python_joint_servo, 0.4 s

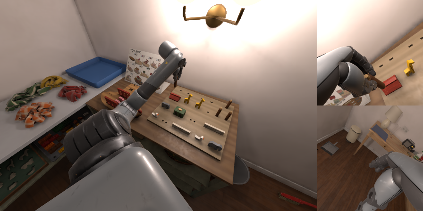R joints 82 120 -67 119 -101 95 -95, 421 -437 341, 0 0 -100, 36 -93 0, 96, tips 17 -13 122, 29 106 123, 6 107 125, -18 107 121. L joints 19 45 12 105 33 -93 23, 575 476 230, 0 -1 -100, -95 -32 0, 9, tips 16 -35 123, 25 -60 124, 6 -61 124, -14 -43 57. Torso joints 657. Base. Head 52 46. Camera 100 63 613, 43 55 -72, 78 -62 0
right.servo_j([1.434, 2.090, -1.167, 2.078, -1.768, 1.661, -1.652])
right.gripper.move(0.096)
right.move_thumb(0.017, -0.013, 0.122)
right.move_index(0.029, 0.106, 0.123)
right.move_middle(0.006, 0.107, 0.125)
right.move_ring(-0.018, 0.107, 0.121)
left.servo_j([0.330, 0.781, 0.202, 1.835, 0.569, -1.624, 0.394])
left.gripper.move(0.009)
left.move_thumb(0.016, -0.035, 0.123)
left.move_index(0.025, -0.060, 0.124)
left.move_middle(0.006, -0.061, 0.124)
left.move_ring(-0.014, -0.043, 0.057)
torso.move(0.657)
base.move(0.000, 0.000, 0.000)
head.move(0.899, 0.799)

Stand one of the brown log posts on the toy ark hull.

right.servo_j([1.434, 2.090, -1.166, 2.079, -1.769, 1.662, -1.652])
left.servo_j([0.158, 0.823, 0.454, 1.865, 0.689, -1.628, 0.223])
left.gripper.move(0.000)
left.move_thumb(0.018, -0.052, 0.117)
left.move_index(0.024, -0.051, 0.121)
left.move_middle(0.006, -0.053, 0.121)
left.move_ring(-0.013, -0.042, 0.056)
